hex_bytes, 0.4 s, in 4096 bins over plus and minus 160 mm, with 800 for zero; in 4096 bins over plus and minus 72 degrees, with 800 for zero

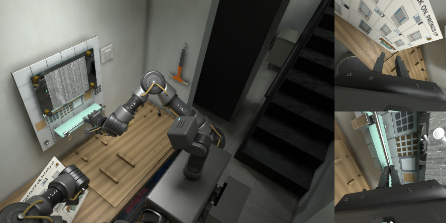R -299 946 855, -74 41 53, -33 -91 24, 7. L -295 1047 508, -29 91 31, -14 -36 92, 30. Base. Camera 1315, 8 70 71, 99 -12 0

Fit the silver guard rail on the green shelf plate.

80479D82A8007F9803FFB800800800800800800BA4800800800
